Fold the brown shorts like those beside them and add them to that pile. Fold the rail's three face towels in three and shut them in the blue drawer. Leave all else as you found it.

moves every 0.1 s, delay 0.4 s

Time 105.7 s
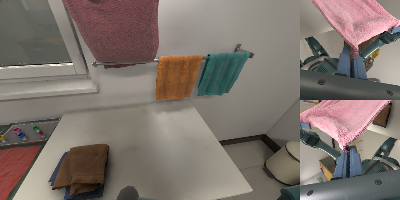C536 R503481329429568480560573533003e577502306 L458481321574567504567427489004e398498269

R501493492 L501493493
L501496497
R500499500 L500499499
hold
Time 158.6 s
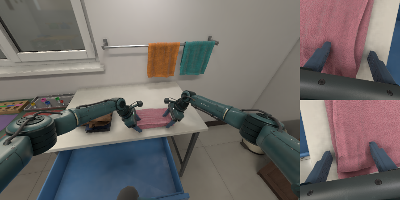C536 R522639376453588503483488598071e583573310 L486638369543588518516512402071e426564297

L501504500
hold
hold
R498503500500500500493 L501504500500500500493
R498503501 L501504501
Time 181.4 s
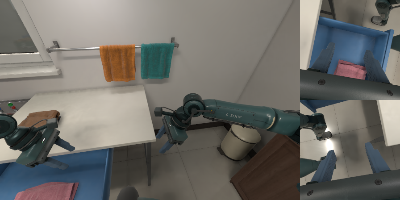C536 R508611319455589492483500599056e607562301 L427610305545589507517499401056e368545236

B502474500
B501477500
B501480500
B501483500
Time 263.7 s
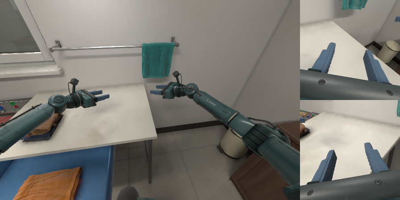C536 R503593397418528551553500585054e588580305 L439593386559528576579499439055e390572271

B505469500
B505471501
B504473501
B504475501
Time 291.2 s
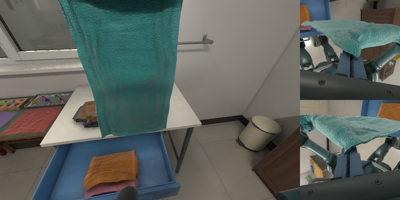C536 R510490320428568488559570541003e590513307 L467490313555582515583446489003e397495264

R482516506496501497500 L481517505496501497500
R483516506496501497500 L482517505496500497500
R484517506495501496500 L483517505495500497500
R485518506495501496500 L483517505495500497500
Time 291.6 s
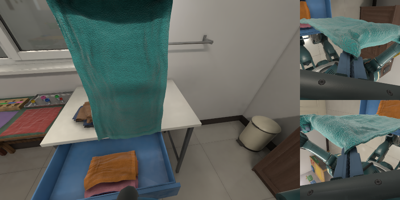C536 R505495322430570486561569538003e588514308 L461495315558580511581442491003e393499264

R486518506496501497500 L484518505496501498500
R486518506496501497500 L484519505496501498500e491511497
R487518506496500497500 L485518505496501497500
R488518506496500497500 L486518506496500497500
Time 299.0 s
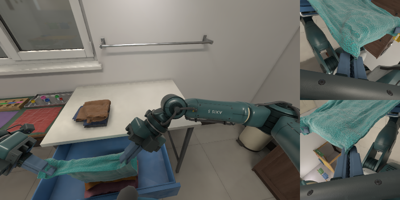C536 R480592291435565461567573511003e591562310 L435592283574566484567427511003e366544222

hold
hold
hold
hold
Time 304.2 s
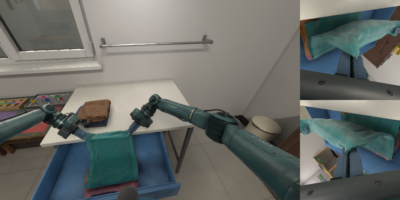C536 R471628345435566461567573511003e557576314 L426628338574566484567427511003e390563277

R503508501 L500508498
R503512499500501500500 L501511496500499500500
R504513496501501500500 L501512493
R504512491 L501511489
R505510487501500500500 L501509486501500501500e489498489
R505509485501500500500 L501508484e487496487
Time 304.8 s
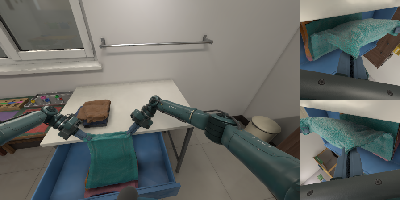C536 R471631345435566461567573511003e557577313 L426631337574566485567427511003e390565276

R505508485 L502508484501500500500e488498486
R505508484501500499500 L502508484501500500500e489500486
R504507484 L501507483e489498485
R504507485501500500500 L501506483501499500500
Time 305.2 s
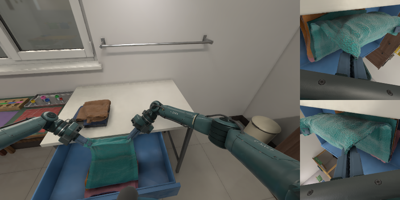C536 R472636340435566462567573512003e560580312 L427635332574566485567427511003e388566273

R505508485 L502507484
R505508485501501500500 L502508485501500501500
R505508485 L501508484
R504509486501500500500 L501509485501500500500
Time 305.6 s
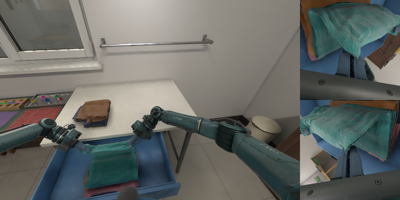C536 R473638334435566463567573513003e566582310 L428638325574566486567427510003e383565268

R504510487502500500500 L501510485502500500500
R504511487502500499500 L501510486
R504512487502500499500 L501511487501500501500
R504512488502500500500 L501512487502499501500
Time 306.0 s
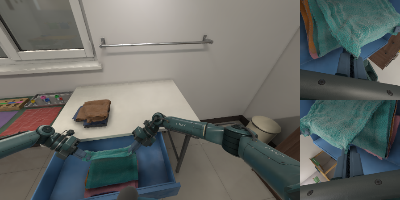C536 R474642327434566464567573513003e571584308 L429642319573567487568427509003e380565263

R504513488 L501512487
R504513489501500500500 L501512488
R504513489 L501513489501500500500
R503512491501500500500 L501512490
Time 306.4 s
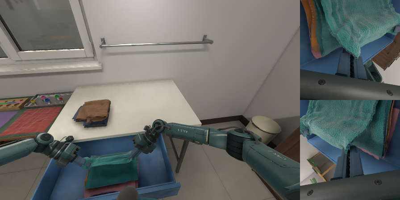C536 R475647321435567466567573516003e574586305 L430647313573567488568427507003e378566259

R503511492 L500510491501500501500e499500498
R503509494501500499500 L500508494
R503507496 L500506496
hold
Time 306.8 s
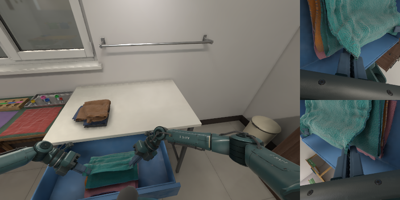C536 R476652316434567466566573516003e575589303 L431652308573567490568427506003e377568255

hold
hold
R502501500501500500500 L500500499
R503502497 L500501497501500500500
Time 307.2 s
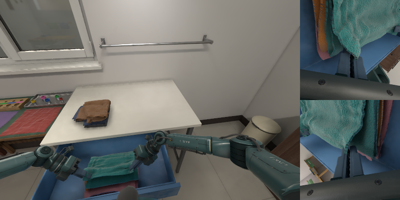C536 R476655313434568467566573517003e576591301 L432655305573568490568427506003e377569255

R504502496 L500501495
R503502496 L500501495
R503502496 L500502495500500500500
R503502496 L499502495
hold
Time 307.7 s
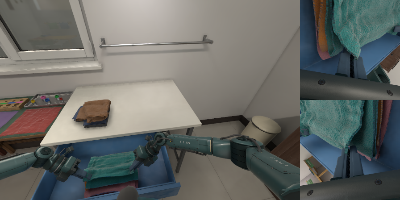C536 R477656312434568467566573518003e576591301 L432656304573568490568427505003e377569254

hold
hold
L500500500
hold
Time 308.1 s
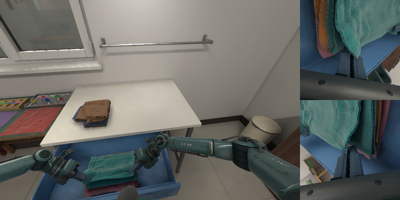C536 R477656310434568467566573518003e578591300 L432656302573568490568427505003e376569253

hold
hold
hold
R503500501501500500515 L499499501500500500515
R503500500 L498499501
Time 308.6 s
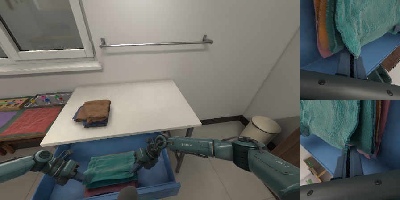C536 R477657310434568467566573518003e578591300 L432657302573568491568427505003e376569252

R503499500500500500500
hold
hold
hold
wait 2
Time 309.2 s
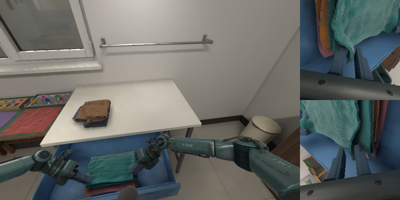C536 R478657310434568467566573518018e579591300 L432656302573568490568427505018e376569252

hold
hold
R500500501 L501500501
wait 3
R500500496 L498500496500501501500
R501500493499500500500 L496500493
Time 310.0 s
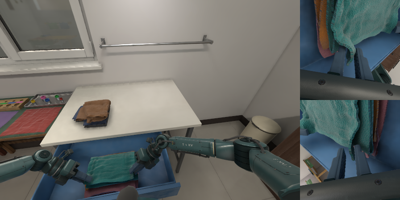C536 R478656311434568467566573518018e579591300 L432656302573568491568427505018e376569253

R507499492 L492498490
R513496493 L490496489
R515494495 L489493491
R513492497 L489491493
R511489499 L489489496
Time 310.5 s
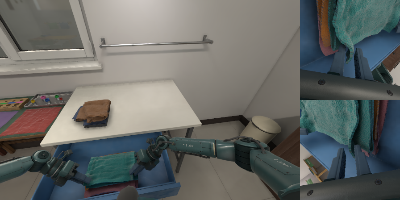C536 R479656309434568467566573517018e579591300 L431656300572568490569428504018e376569252

R511487500 L489487496
R511486500 L491486497
R510485500 L491485497
R509484501 L491485498
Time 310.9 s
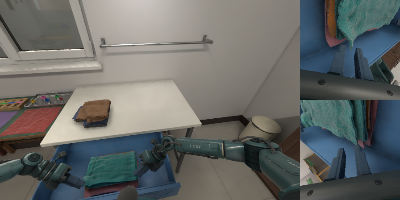C536 R484654307434568467566573517018e585589299 L426653297572568490569428504018e373566247

R508485501 L492485499
R507485501 L492486499
R507485501 L493486498
R506484501 L493485498
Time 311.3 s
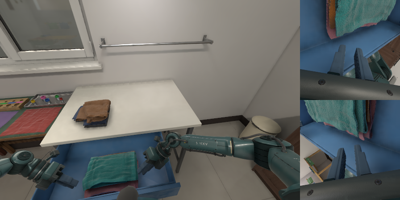C536 R489647307434567467566573517018e591586298 L422647295572568490569428504018e371563244

R506485501 L494484499
R505486500 L495486500
R505488500 L496487500
R503490500 L497490499
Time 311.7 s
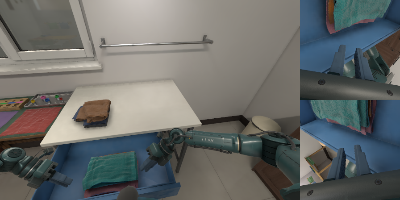C536 R492641308434567467566573517018e595582298 L419641295572568490569428504018e369559240

R502493501 L498493499
hold
hold
hold
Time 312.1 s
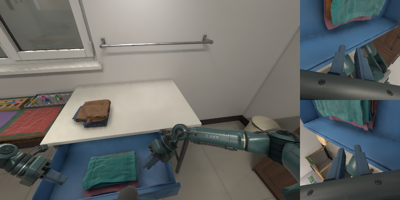C536 R494635308434567467566573517018e598579298 L417635295572568490569428504018e368557238

R501497499501500500503 L501498494503499502500
R503494499501500500507 L502497487506499504500
R506491499502500500500 L503497480510499506500
R507489498502499500505 L504497477513498507500
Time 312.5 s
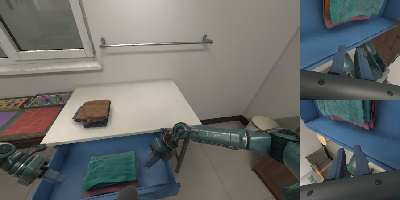C536 R494634308434567467566573517018e598578298 L417634295573568490569427504018e368556237

R507488498 L505498477515498508500
R507488498501500500505 L505498478515498508500
R507488498501500500500 L505500479514498508500
R507488498502500500506 L505501479514498508500
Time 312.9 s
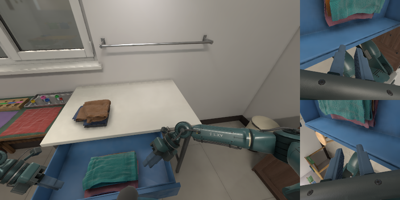C536 R496631308434568468566573519029e600577298 L418633288568573499573432498018e367552229

R507488498 L506504479515497508500
R507489498501500500506 L506507480514496508500e504487476
R506490498 L505509484512497507500e504494485
R505492499501500500500 L504510488510497506500
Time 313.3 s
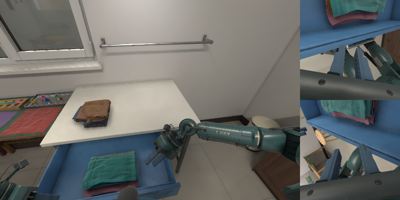C536 R499626307434569469566572521041e605573296 L420633278557580519582445486018e367543211

R504493499 L504511489509497505500
R503495499501500500500 L504507492506498503500
L502502497503500501500e500498502
Le499496506
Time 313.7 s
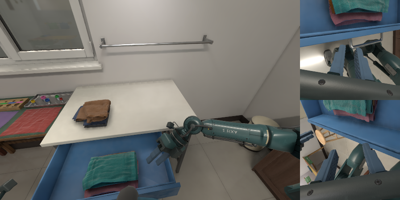C536 R502621306434569471566572522047e608571295 L422636271547580537588457481018e369540204

L499501500e499496509
Le499497508
Le499496508
hold
